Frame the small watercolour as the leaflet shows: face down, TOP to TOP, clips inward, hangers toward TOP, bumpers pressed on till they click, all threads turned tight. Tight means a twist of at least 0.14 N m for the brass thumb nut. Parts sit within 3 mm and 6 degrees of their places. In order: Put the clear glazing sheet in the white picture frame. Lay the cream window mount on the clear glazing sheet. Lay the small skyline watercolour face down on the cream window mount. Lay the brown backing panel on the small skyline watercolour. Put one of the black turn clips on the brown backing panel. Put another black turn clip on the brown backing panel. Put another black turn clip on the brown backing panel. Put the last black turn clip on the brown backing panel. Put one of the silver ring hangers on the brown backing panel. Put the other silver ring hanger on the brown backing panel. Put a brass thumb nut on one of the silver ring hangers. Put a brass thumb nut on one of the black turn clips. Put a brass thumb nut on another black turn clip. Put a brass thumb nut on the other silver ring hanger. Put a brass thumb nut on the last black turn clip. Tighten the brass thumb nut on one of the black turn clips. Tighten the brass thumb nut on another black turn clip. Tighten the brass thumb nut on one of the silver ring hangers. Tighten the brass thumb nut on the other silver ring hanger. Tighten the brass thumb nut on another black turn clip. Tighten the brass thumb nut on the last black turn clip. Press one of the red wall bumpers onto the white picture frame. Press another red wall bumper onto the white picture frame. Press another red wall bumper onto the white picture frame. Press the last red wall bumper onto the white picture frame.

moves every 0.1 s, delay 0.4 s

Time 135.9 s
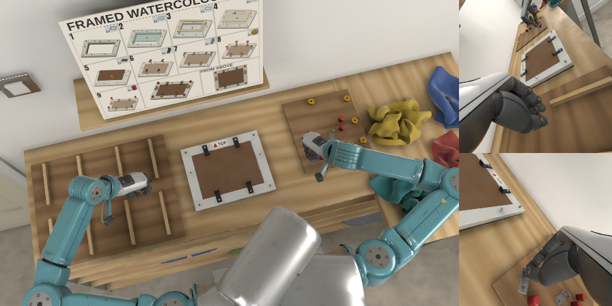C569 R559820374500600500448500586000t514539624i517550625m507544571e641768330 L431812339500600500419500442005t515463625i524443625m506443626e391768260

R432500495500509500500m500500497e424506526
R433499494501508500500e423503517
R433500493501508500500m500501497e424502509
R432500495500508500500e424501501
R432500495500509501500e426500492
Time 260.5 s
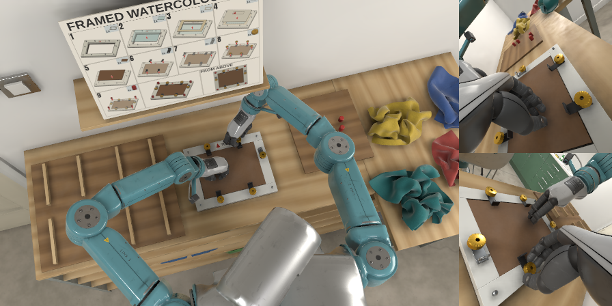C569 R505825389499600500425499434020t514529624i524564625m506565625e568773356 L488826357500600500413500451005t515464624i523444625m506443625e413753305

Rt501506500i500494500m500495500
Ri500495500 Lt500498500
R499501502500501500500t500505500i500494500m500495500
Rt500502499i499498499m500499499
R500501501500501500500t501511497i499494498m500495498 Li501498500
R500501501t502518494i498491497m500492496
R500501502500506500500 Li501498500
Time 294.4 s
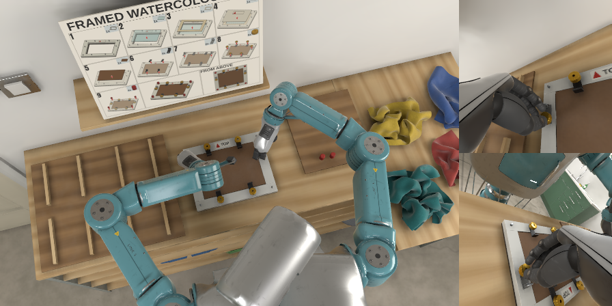C569 R525821375498600500455499411005t515537624i524557625m507557625e589775357 L469821360501600500579499439006t515463624i524443625m506442625e422768314

R502505501499561499500m500501502 L500504499499561500500t500496499i499503499m500499501e458494461
R502505500499558500500 L499504499499558500500t500492497i499505498m500501500e464496461
R502505500499553500500 L499504499499553500500t500493498e472496465
R502505500499549500500t501500500 L498504500500549500500t500495498e480496472
R502505499499545500500 L498504500500546500500m500499501
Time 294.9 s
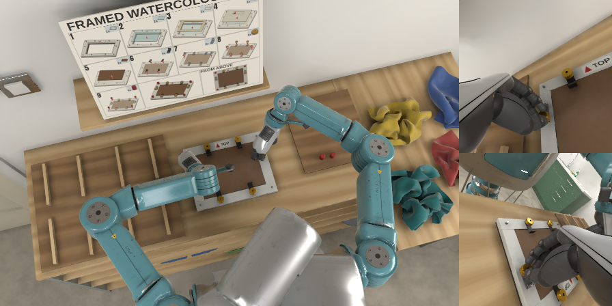C569 R525822375499600501427500432005t515537624i524557625m507557624e599777355 L469822360500600500553500415003t516463624i524443625m506445623e416766308

R501505499499542500500e511510493 L498504500499543500500
R501506499499541500500e502526494 L498504501499541499500t500496499
R501505499499541500500m500502502e494533496 L498504501500540499500
R501505499499541500500t499500500e487527499 L498504502501540500500e504516507
R500506499499543500500e480518504 L499504502501542500500e509530512
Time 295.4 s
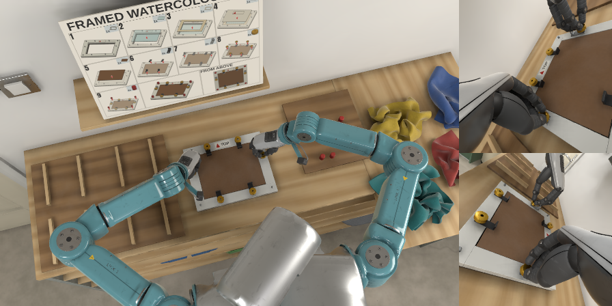C569 R525822375500600501402500518005t515537624i524557625m506557625e617774349 L469822360500600500463500407000t516461623i524444625m506446623e403763293

R500506499499549500500 L499504502500549500500i499502500e518536521
R500504499500550500500 L499503502500550499500
R500500499500533500500 L500498502500533499500t500497499
R500496499500508500500m500503502 L500495502500507500500t500498499m501498501
R501495499500478500500 L500494501500478501500t500499500i500501500
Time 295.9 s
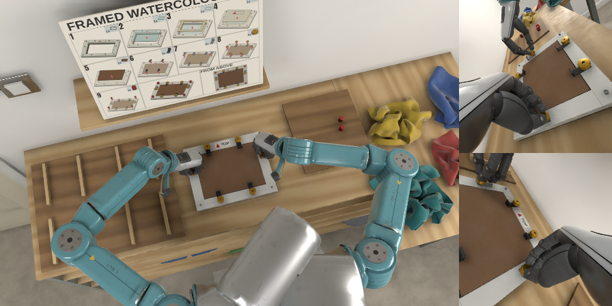C569 R525822375500600500440499580005t515537624i524557625m506557625e612785349 L468822360500600500410500456000t516461623i524444625m506446623e404768295

R501496499500456500500m500501500 L500495500500457501500t499505502i501498501m500498502
R501497500500451500500m500499499 L500497499501451500500m500498501
R500499501500454501500m500498499 L501499499501453499500e485488479
R500499501500456501500 L501500500500456499500i500499500
R500499501500457501500e511482499 L501500500500457499500e496489497
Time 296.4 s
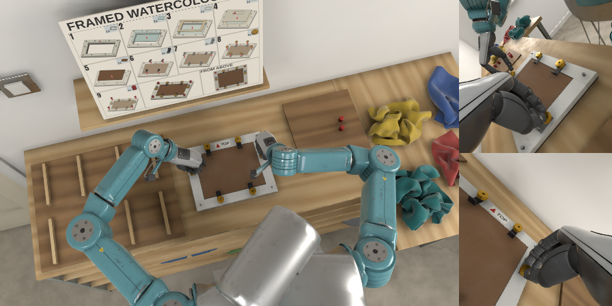C569 R525821375500600500469500595006t515537624i524557625m506559627e605787351 L468821360499600499401499487000t516459623i523446625m506445624e408773300

R500499501500458501500 L501500500500458499500
R500499502500457501500 L500500500500457500500
R500500501500452501500 L501501500500452500500
R500501501500448500500 L501500501500448500500
R499501501500444500500 L501500501500444500500e530503537
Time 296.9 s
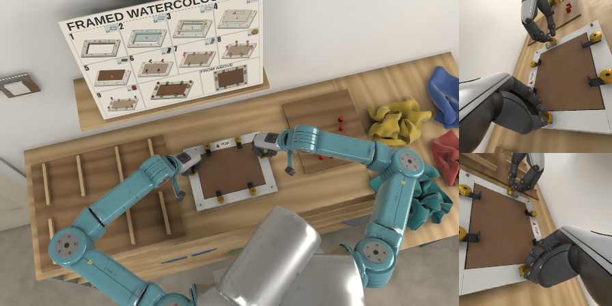C569 R525820374501600500409501540005t515537624i524557625m506557626e617781348 L468820360499600499443499418005t515463625i524443626m506443625e402768291

R499500501501441500500 L501501501500441500500
R499501500501439500500 L501502501500439501500e544495542
R499503500501442499500 L500503500499441501500e545493537
R499506500500461499500 L500505500499461502500
R500508500500487499500 L500509499499487501500
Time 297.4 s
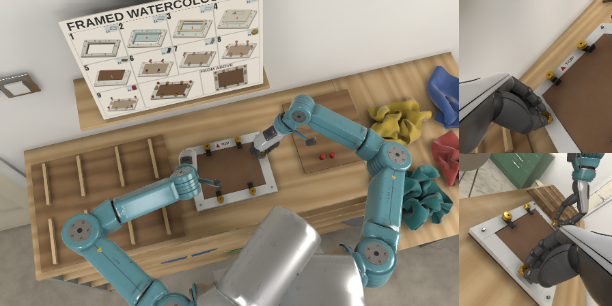C569 R525820375500600500411500455005t515537624i524557625m506557626e605781353 L469820360501600499528499404005t515463625i524443626m506443625e410769302

R501507500501519499500 L500508499500519500500
R502506501501545498500e546509494 L500505499499545500500e469491477
R502505501500558499500m500502501e558508490 L500505499499558500500e460489467
R502505501500561499500t501500500e558506486 L500505499499561500500m500497503e459492461
R502505500499559500500e550503484 L499504499499558500500e464496461
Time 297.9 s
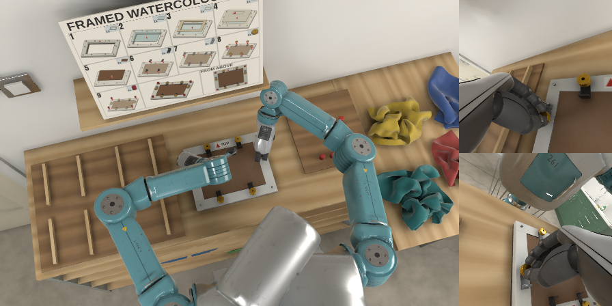C569 R525822375498600499468499405005t515537624i524557625m506556625e584778357 L469822360500600501587500451005t515463625i524443626m506443624e426769316

R502505500499555500500 L499504499499555500500i500501499m501496503e472497465
R502505500499550500500t501499500 L499505499499550500500m501494503e480496473
R501505499499545501500m500502502 L499505500500545499500e488496482
R501505499499542501500 L499505500499542499500m501493504
R501505499499541500500 L499504500499541499500m501492505
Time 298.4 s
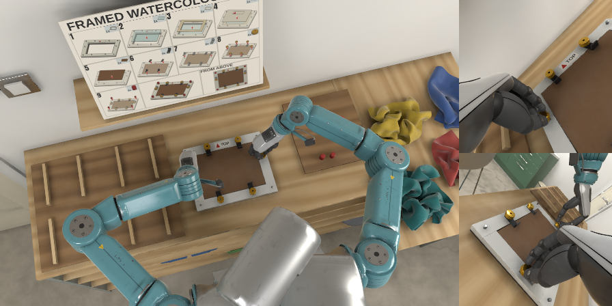C569 R525822375500600501405500470005t515537624i524557625m506556624e609781351 L469822360500600500512500401004t516463625i524442626m506446624e408764300

R501505499499541500500 L499504501500541499500
R501505499499540500500 L500505502500540499500t499501499m501491504e505519508
R501505499499543500500 L500505502500543500500t499500500e511533514
R500505499499550500500m501503502 L500505502500550500500m501490504e520535523
R500505499500548500500t499500500m501503503 L500504501500548499500m501489505
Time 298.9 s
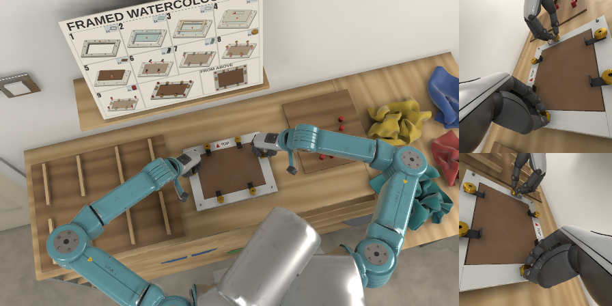C569 R525822375500600501413499549005t515536624i524557625m506556624e617780348 L468822360499600499436499423004t515463625i524443625m506446624e402762292

R500505499500528500500 L501504501499529499500t501500500i500501501m500489505
R500505499500510500500 Lm500488505
R500505498
Lm501488505
Rm500504502 Li500499500m501488505
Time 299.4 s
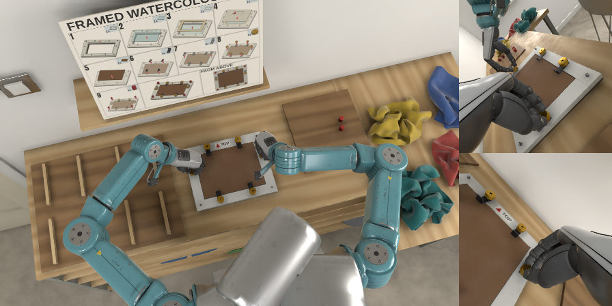C569 R525822375500600501475499597006t516536624i524557625m507557625e605784352 L468822360500600500400500493004t515464625i524443625m506445624e409774300

R500502499 L501502501
R500496499 L501496501i499498500m501487505
R500494499499488500500 L501494501500488500500i500499500
R500496500500466501500m500501500 L500496500500467500500m500494502
R501498499500453501500m500498498 L500498499500453500500m500507497
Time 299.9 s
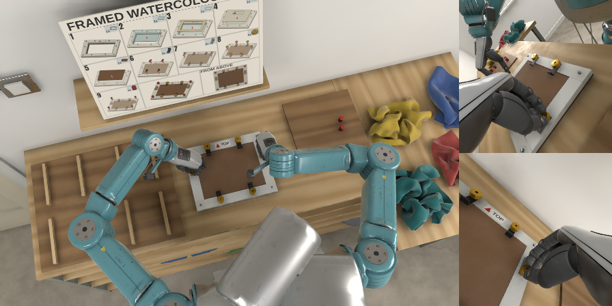C569 R525822375500600501483499599006t515536624i524557625m507557625e602784353 L468822360500600500400500501004t515464624i524444626m506444625e411774302

R502499500500452501500m500497498 L501499499501452499500m499510496e482488476
R501500501500454501500e523487493 L501500499501455499500
R500500501500456501500 L501500499500456499500
R500499501500456501500 L501500499500455499500m500502499e499502498
R500499501500455501500 L500500500500455499500
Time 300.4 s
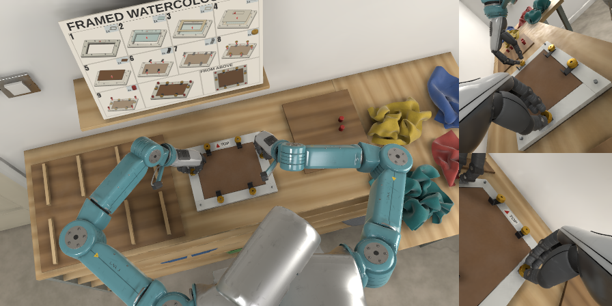C569 R525820374500600500446500584007t515536624i524557625m507559626e611782350 L468820360499600499407499462010t516463624i524443626m507434629e405772296

R500500501500453500500 L501500501500453500500
R500501501500451500500 L501500501500450500500
R499501501500447500500 L501501501500447500500
R499500501501443500500 L500501501500443500500e534505538
R499500500501440500500 L500501501499440501500e541501541
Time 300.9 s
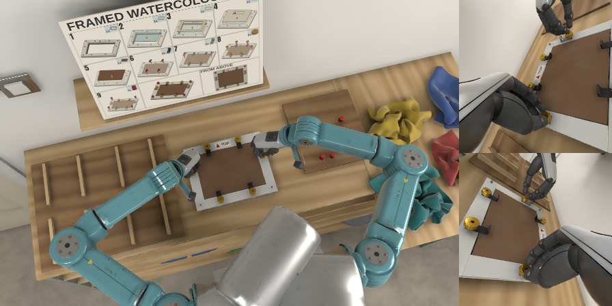C569 R526820375500600500402500518006t515536624i524557625m507557625e617778349 L468820360500600499464500407006t516464624i524443626m506443625e402770292

R499502500500439500500e441488512 L501502501499439501500e545486541
R499505500500450499500 L501505500499450501500e538479532
R499507500501473499500 L500507500500473502500e522487517
R500508500501503499500 L500507499500503501500e500495500
R501506500500533499500 L500506499499533500500m500499501e477494484
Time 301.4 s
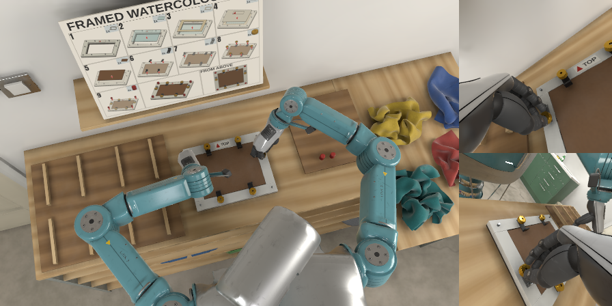C569 R525820375499600501430500428006t515536624i524557625m507557625e597779355 L469820360501600500558499418005t516464624i524443626m506443625e416773308

R502505501500553499500 L500505499499553500500e463492471
R502505501500561499500 L500505499499561500500t499500500e458493463
R502505501500561500500t501501500m499501502 L500504499499560500500m501495503e460495460
R502505500499557500500e545504484 L499504499499556500500i500501499e468497462
R502505500499552501500 L499504500499553499500m501494504e476497468
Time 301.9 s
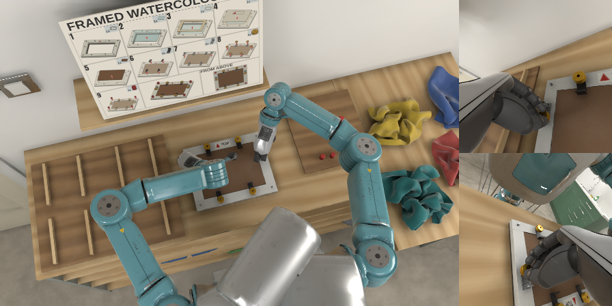C569 R525822375499600500450500413006t515536624i524557625m507556624e590777356 L469822360500600501576500435004t516464624i524443626m506445623e422766313

R502505500499547501500m500502502 L499505500500548499500m501494504e484496477
R502505499499542500500e513507492 L499505500500543499500m501493504
R501505499499540500500e503521493 L499505500500540500500m501492504
R501505499499540500500m501502502e497522496 L500505500500539500500i499501500m501491505
R501505499499540500500 L500504501500539500500m501490505
